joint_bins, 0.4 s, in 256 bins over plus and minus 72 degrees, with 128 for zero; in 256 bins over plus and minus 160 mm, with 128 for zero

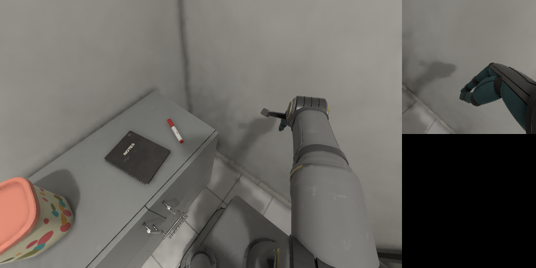R joints 48 -22 71 118 10 35 18, 424 194 923, 0 0 -100, 100 6 0, 0, tips 12 32 104, 15 40 105, 6 36 58. Torso joints 415. Base. Head 40 57. Camera -6 205 1374, 42 35 -84, 64 -77 0

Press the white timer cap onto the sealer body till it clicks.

127 128 127 128 128 128 128 1 128 128 128 128 128 128 128 128 128 128 157 156 128 128 128
